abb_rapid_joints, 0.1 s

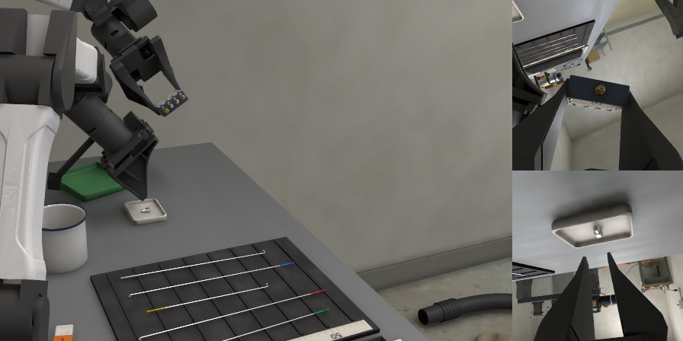R joints 66 34 80 52 131 68, 321 80 40, 67 -11 -74, 13 99 -3, 21. L joints -3 -7 117 37 32 -88, 412 197 163, 33 -83 -44, 85 7 52, 54. Camera 40 -922 536, 41 82 -40, 90 -43 5
T_ROB_R: MoveAbsJ [65.6,34.4,80.5,51.7,130.8,67.6], vmax, fine, tool0;
T_ROB_R: g_MoveTo 20.5;
T_ROB_L: MoveAbsJ [-3.0,-7.2,117.3,36.7,31.9,-87.6], vmax, fine, tool0;
T_ROB_L: g_MoveTo 54.4;

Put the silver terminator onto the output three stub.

T_ROB_R: MoveAbsJ [65.5,36.6,79.1,51.2,132.6,70.6], vmax, fine, tool0;
T_ROB_L: g_MoveTo 44.4;
